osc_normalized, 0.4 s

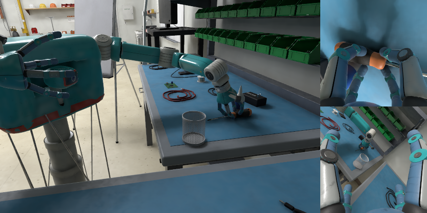R 382 -123 314, 29 95 -7, 95 -29 -5, 126, tips 0 -73 123, 72 0 123, 0 72 123, -72 0 123. L 624 459 24, 29 33 -90, 19 -94 -28, 33, tips 0 23 124, 25 0 124, 0 -24 124, -28 0 124. Camera 874 -383 411, -56 73 -39, 80 59 -4

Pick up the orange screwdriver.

[0.000, 0.000, 0.000, 0.000, 0.000, 0.000, -1.00, 0.000, 0.000, 0.000, 0.000, 0.000, 0.000, 0.000, 0.000, 0.000, 0.000, 0.000, 0.000, 0.000, 0.000, 0.000, 0.000, 0.000, 0.000, 0.74, 0.000, -0.075, -0.066, -0.131, 0.000, -0.098, 0.000, 0.129, -0.097, 0.219, 0.000, -0.095]
